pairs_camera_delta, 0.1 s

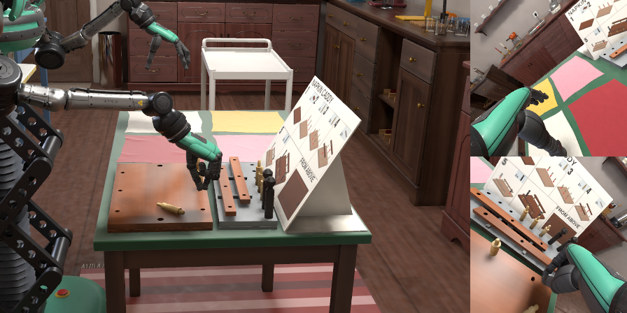R -72 65 1446, -3 94 33, 99 -1 13, 0, tips 15 39 125, 17 51 125, 7 44 68, -10 41 61, -22 40 55. L -211 -281 1958, -2 94 34, -99 2 -12, 96, tips 15 12 123, 21 -106 124, 4 -106 125, -13 -107 122, -28 -104 102. Base. Camera 1406, 3 -94 -34

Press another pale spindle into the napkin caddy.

R: position x=-7 y=-1 z=-1 rotation rx=-2.6 ry=-2.8 rz=-1.9 grip=+7 thumb thumb_x=+0 thumb_y=-12 thumb_z=+0 index index_x=-2 index_y=+16 index_z=+2 middle middle_x=+0 middle_y=+0 middle_z=+4 ring ring_x=+0 ring_y=+0 ring_z=+2 little little_x=+0 little_y=+0 little_z=+2 | L: position x=+0 y=+0 z=+0 rotation rx=-0.1 ry=+0.0 rz=+0.0 | base forward=+0 left=+0 turn_left=+0.0
